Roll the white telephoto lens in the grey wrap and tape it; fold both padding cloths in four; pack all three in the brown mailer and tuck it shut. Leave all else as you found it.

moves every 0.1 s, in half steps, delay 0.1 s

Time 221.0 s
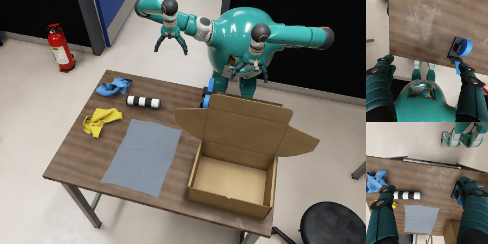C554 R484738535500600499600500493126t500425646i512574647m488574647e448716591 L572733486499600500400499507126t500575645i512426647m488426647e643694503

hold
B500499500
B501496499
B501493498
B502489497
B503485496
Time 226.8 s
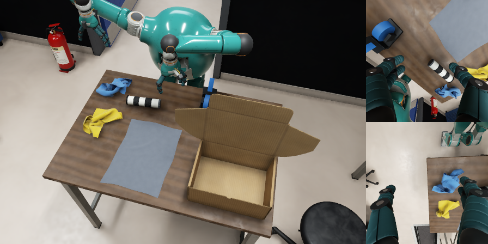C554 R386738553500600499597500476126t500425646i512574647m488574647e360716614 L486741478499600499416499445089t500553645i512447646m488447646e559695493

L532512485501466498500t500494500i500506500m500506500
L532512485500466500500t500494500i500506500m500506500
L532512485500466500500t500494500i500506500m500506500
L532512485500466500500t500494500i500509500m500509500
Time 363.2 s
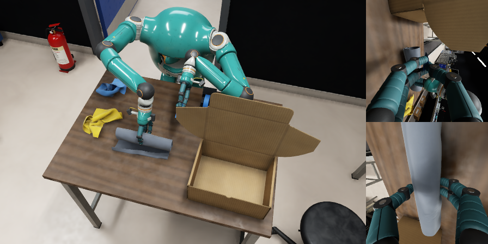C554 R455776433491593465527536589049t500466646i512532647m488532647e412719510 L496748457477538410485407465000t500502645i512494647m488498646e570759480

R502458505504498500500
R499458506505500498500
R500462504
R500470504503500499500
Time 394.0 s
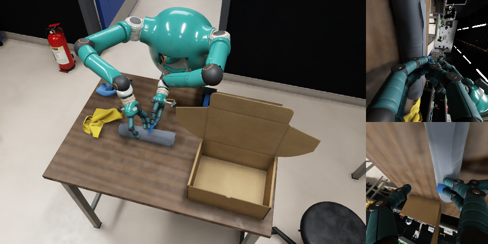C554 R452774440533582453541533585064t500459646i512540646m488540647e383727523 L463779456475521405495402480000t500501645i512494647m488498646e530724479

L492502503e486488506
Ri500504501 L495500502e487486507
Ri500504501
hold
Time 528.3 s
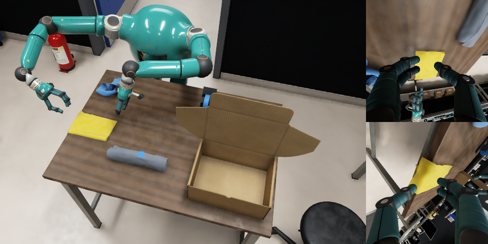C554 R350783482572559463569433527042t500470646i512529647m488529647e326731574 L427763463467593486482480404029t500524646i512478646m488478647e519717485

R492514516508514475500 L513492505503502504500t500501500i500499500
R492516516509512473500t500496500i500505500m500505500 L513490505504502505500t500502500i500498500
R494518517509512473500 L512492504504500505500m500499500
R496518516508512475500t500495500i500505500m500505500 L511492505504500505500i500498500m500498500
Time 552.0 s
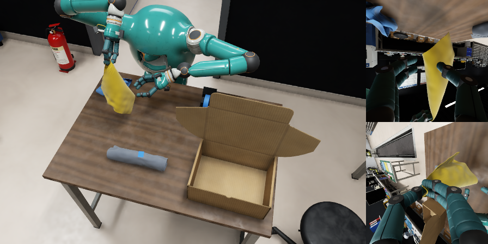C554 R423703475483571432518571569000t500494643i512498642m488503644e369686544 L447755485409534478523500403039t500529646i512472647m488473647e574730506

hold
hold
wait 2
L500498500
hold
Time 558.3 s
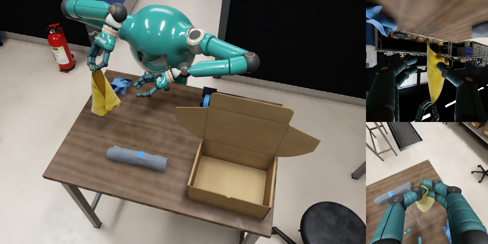C554 R409704467455571446423500564000t500494643i512498642m488504644e378685540 L447755485409534478524500403039t500529646i512472647m488473647e575730506

hold
hold
hold
hold
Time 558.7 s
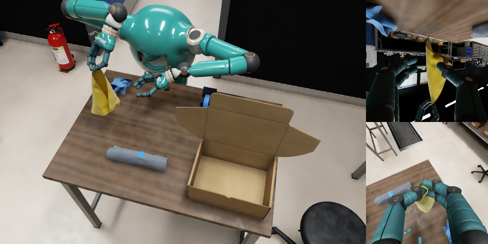C554 R409704467455571446423500564000t500494643i512498642m488504644e378685540 L447755485409534478524500403039t500529646i512472647m488473647e575730506

hold
hold
hold
hold
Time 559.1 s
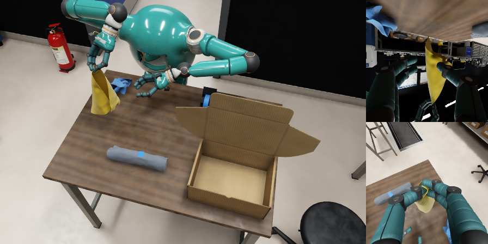C554 R409704467455571446423500564000t500494643i512498642m488504644e378685540 L447755485409534478524500403039t500529646i512472647m488473647e575730506

hold
hold
hold
hold
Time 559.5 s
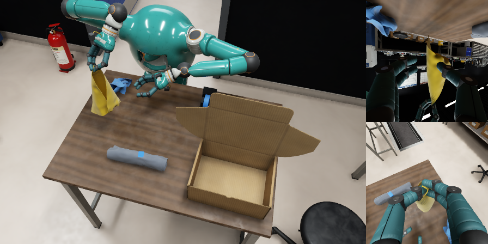C554 R409704467455571446423500564000t500494643i512498642m488504644e378685540 L447755485409534478524500403039t500529646i512472647m488473647e575730506

hold
hold
hold
hold
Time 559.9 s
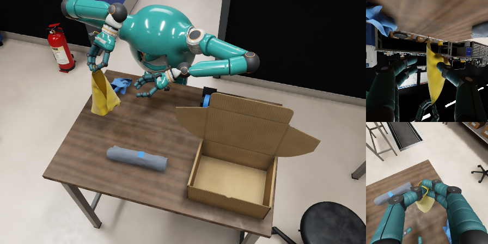C554 R409704467455571446423500564000t500494643i512498642m488504644e378685540 L447755485409534478524500403039t500529646i512472647m488473647e575730506

hold
hold
hold
hold
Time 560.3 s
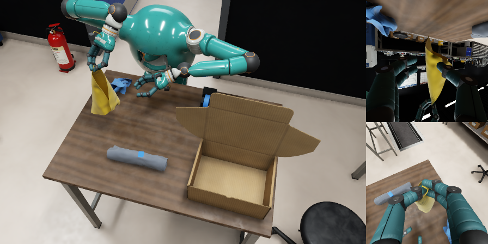C554 R409704467455571446423500564000t500494643i512498642m488504644e378685540 L447755485409534478524500403039t500529646i512472647m488473647e575730506

hold
hold
hold
hold
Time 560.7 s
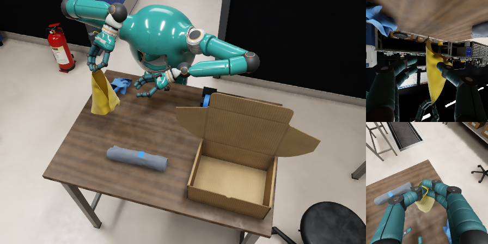C554 R409704467455571446423500564000t500494643i512498642m488504644e378685540 L447755485409534478524500403039t500529646i512472647m488473647e575730506

hold
hold
hold
hold
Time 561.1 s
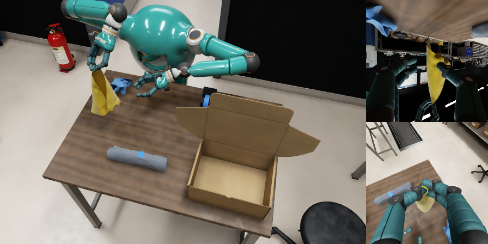C554 R409704467455571446423500564000t500494643i512498642m488504644e378685540 L447755485409534478524500403039t500529646i512472647m488473647e575730506

hold
R500500500502496501500 L500498500
R500500500502492501500
R500500500500488500500 L501496498500502500500
R500500500498484499500 L504494497
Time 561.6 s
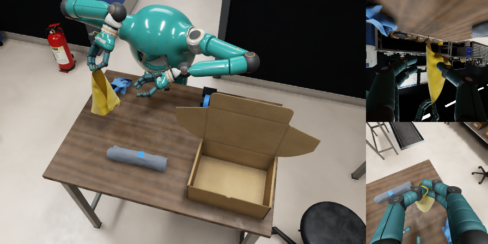C554 R409704467457571444421499561000t500494643i512498642m488504644e377685540 L447755485409534478523500403039t500529646i512472647m488473647e575730506

R498500499500480500500 L504492497
R500500500500476500500 L503492499500502500500
R501500498500472500500 L504492497
R501500498500468500500 L505492496500502500500
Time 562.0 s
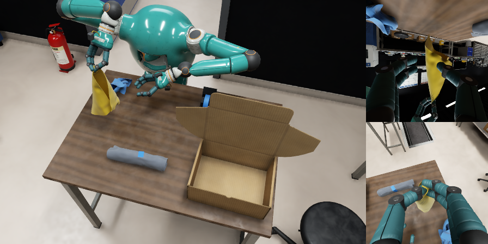C554 R410704467466571438412500548000t500494643i512498642m488504644e372686542 L448753484408534479522500402039t500529646i512472647m488473647e575728507

R499500497500468500500 L505490496500502500500
R501498498501468498500 L502490496500504500500
R501500498501468498500e465526502 L502490496
R501498498500466500500 L505488496500502500500
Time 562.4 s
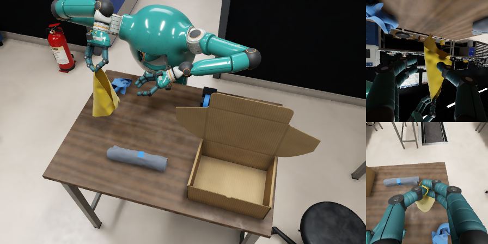C554 R410704466480571432404500528000t500495643i512498642m488504644e364689544 L448751484408534481520500402039t500529646i512472647m488473647e576727508

R499500497500466500500 L505490496502502501500
R499500497500468500500 L504490497500504500500e504488506
R501500498500468500500 L504490497
R501500498500468500500 L502490496500502500500
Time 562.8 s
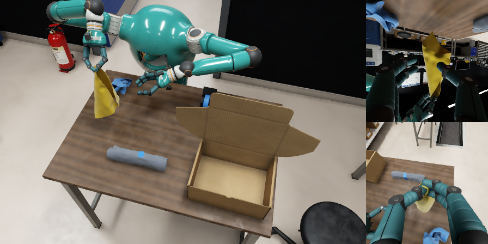C554 R411704466499570429400499501000t500495643i512498642m488504644e357694545 L449749483407534483518500402039t500529646i512472647m488473647e576725509

R501498498501466498500 L502492496
R502498496501466498500 L503490495500502500500
R500500496500468500500 L505490496500502500500
R502500496500468500500 L504492497500502500500
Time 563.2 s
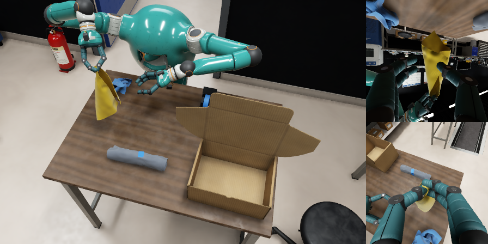C554 R411703465516571431403500477000t500495643i512498643m488504644e352699546 L450746482407534484517500401039t500529646i512472647m488473647e576724510

R502500496500468500500 L502490496
R500500496500468500500 L502490496500502500500
R502498496500466500500 L502490496
R502500496501466498500 L503490495
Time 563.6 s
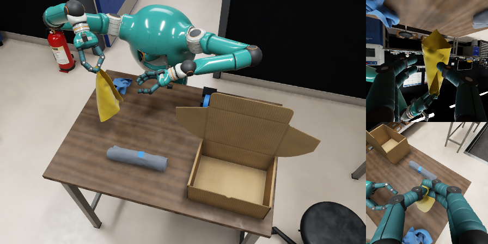C554 R412703464532571437411499454000t500495643i512498643m488504644e350703546 L450745481407534486515500401039t500529646i512472647m488473647e577724510

R502500496501466498500 L502490496
R502498496500468500500 L502492496500502500500
R502498496500468500500 L502492496
R503498495500468500500 L503492495
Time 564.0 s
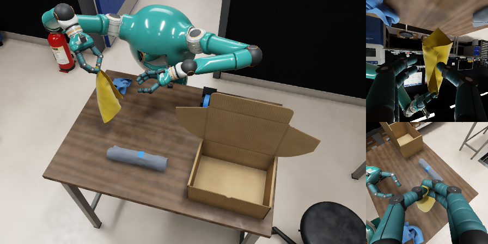C554 R412703464547571447425500434000t500495643i512498643m488505644e349706543 L451742480407534486515500401039t500529646i512472647m488473647e577724510

R503502495500468500500 L500492496
R503500495500468500500 L500490496500502500500
R502500496500470500500 L502490496
R504498497500474500500e516498486 L502494496
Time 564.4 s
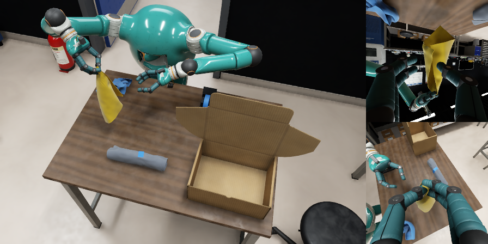C554 R413703463557571458441500420000t500495643i512498643m488505644e352709539 L451741480407534487514500401039t500529646i512472647m488473647e577725510

R504498497500478500500 L502496496
R503498499500482500500 L501496498
R501500498500488500500 L501496498
R499500497499492502500
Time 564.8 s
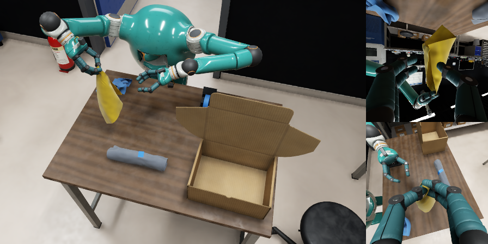C554 R414703463564571469456500410000t500495643i512498643m488505644e356709535 L452740479407534487514500401039t500529646i512472647m488473647e577724510

L500498500
R502500501500498500500
R500500500
hold
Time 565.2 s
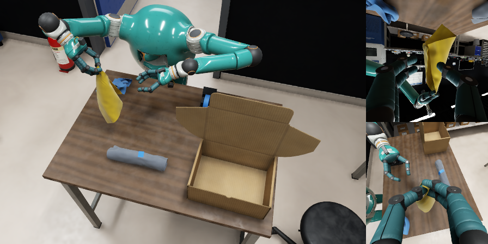C554 R414703463564571471459500409000t500495643i512498643m488505644e357709534 L452739479407534487514500401039t500529646i512472647m488473647e577724510

hold
hold
hold
hold
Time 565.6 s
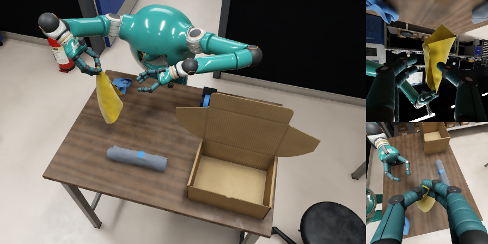C554 R414703463564571471459500409000t500495643i512498643m488505644e357709534 L452739479407534487514500401039t500529646i512472647m488473647e577724510

hold
hold
hold
hold
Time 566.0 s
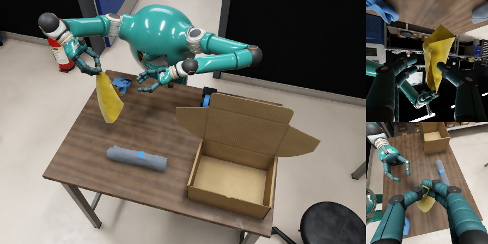C554 R414703463564571471459500409000t500495643i512498643m488505644e357709534 L452739479407534487514500401039t500529646i512472647m488473647e577724510

hold
hold
hold
hold
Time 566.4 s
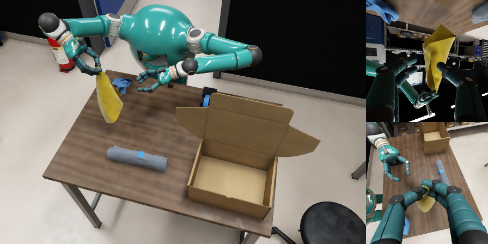C554 R414703463564571471459500409000t500495643i512498643m488505644e357709534 L452739479407534487514500401039t500529646i512472647m488473647e577724510

hold
hold
hold
hold
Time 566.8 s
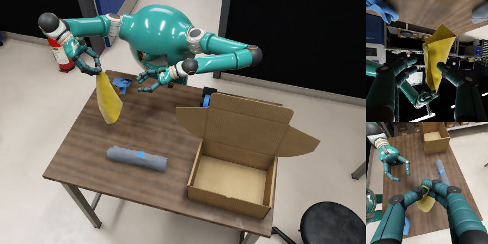C554 R414703463564571471459500409000t500495643i512498643m488505644e357709534 L452739479407534487514500401039t500529646i512472647m488473647e577724510

hold
hold
L496500500
L492502498t500499500i500501500m500501500
L488504496501498498500
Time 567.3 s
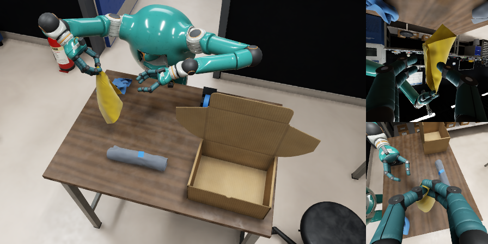C554 R414703463564571471459500409000t500495643i512498643m488505644e357709534 L451739479407534487514500401039t500529646i512472647m488473647e577724510

L484506496502494496500t500497500i500503500m500502500
L479508498502494496500t500494498i500504499m500504499
L474508498501494498500t500496500i500503500m500503500
L471510496499492497500t500495499i500504499m500504499
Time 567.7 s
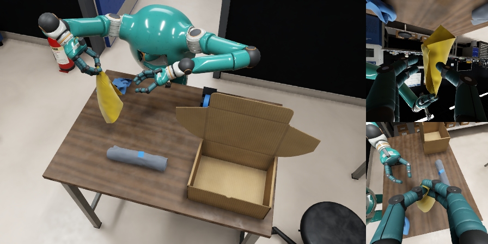C554 R414703463564571471459500409000t500495643i512498643m488505644e357709534 L448740478408536485516500401034t500526645i512475647m488475647e574723507

L468510497500492496500t500489497i500509498m500509498
L464510500500492496500t500498500i500501500m500501500
L464510500500492496500t500492498i500506499m500506499e464490475
L464510500502492496500t500505502i500498501m500498501e464492475
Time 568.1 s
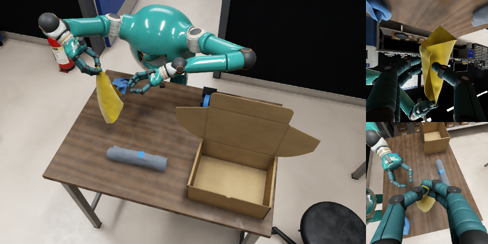C554 R414703463564571471459500409000t500495643i512498643m488505644e357709534 L441743477410538480522500402019t500517643i512481645m488481645e567722502

L466510500502494496500
L465510502500496496500
L465512502500496496500
R500500500 L468510501
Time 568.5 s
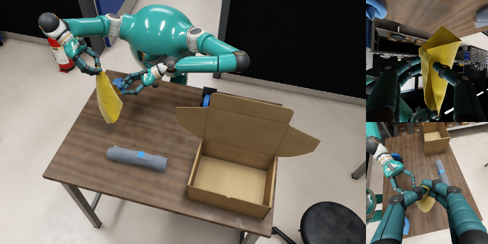C554 R414703463564571471459500409000t500495643i512498643m488505644e357709534 L434745478412541477525500403024t500521645i512480646m488480646e559721496

L472508501
L479506502
L483506502
L486504502
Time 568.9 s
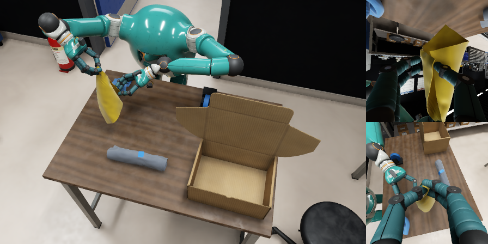C554 R414703463564571471459500409000t500495643i512498643m488505644e357709534 L427747478413542476527500404026t500522645i512479646m488479646e553723492

L490502502e490494497
L496500500e496494500
hold
L500500500
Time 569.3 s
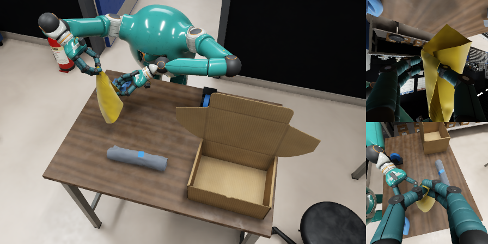C554 R414703463564571471459500409000t500495643i512498643m488505644e357709534 L425747478413542475527500404026t500522645i512479646m488479646e551722491

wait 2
Lt500496500i500503500m500503500
Lt500495500i500504500m500504500
Lt500495500
Lt500495500i500504500m500504500
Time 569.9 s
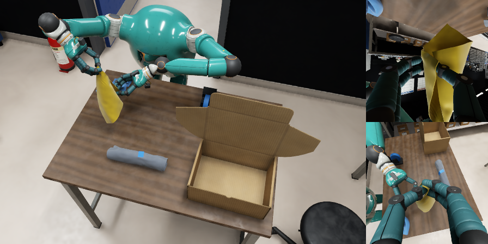C554 R414703463564571471459500409000t500495643i512498643m488505644e357709534 L425747478413542476527500404020t500519645i512482646m488482646e551722491

Lt500495500i500504500m500504500
Lt500495500m500504500
Lt500495500i500504500m500504500
Lt500495500i500504500m500504500
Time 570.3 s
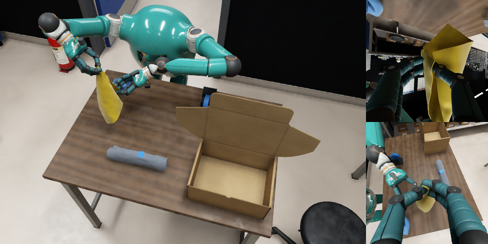C554 R414703463564571471459500409000t500495643i512498643m488505644e357709534 L425748478413542476527500404010t500513645i512486646m488486646e551722491

Lt500495500i500504500m500504500
Lt500495500i500504500m500504500
Lt500496500i500504500m500504500
Lt500496500i500504500m500504500
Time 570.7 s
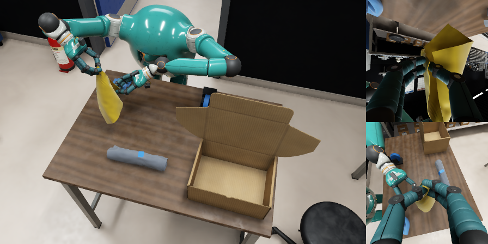C554 R414703463564571471459500409000t500495643i512498643m488505644e357709534 L425748478413542476527500404000t500507645i512490646m488490646e551722491

Lt500495500i500504500m500504500
Li500504500m500505500
Li500505500m500505500
Lt500498499i500506499m500506499
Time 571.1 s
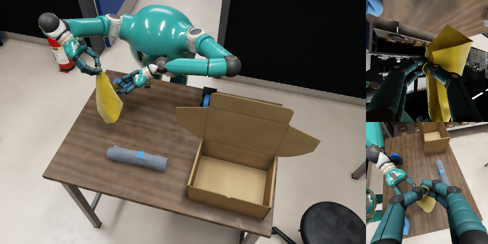C554 R414703463564571471459500409000t500495643i512498643m488505644e357709534 L425747478413542476527500404000t500505647i512492647m488492647e551722491

Li500507499m500507499
Lt500492496i500505497m500506497
Lt500482491i500512494m500513494
Lt500473484i500519489m500520489
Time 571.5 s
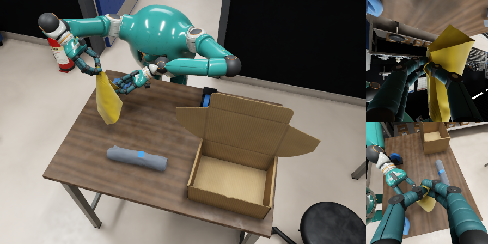C554 R414703463564571471459500409000t500495643i512498643m488505644e357709534 L425747478413542476527500404000t500506647i512494647m488495648e551722491

Lt500471482i500521489m500522488
hold
Li500521489
hold
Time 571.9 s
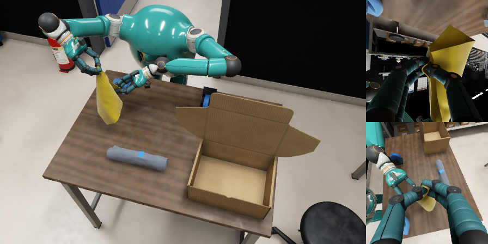C554 R414703463564571471459500409000t500495643i512498643m488505644e357709534 L425747478413542476527500404000t500503646i512495647m488495647e551722491

hold
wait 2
R499500502500502500500
R496502503503506499500 L500498500501500498500
R493502505505510498500 L497498501502502496500
